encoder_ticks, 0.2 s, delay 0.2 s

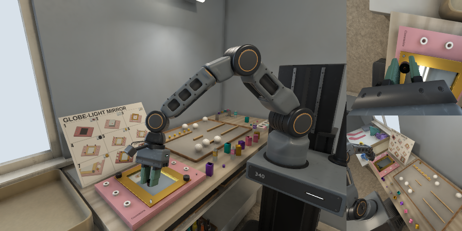R joints 33 39 90 28 41 -73, 552 -253 104, 35 13 -93, 34 -94 -1, 24. Torso joints 498. Base. Camera 847 174 450, -67 -70 -25, -72 70 -3
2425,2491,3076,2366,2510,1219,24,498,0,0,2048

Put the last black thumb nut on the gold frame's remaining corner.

2405,2513,3066,2372,2491,1233,17,499,0,0,2048
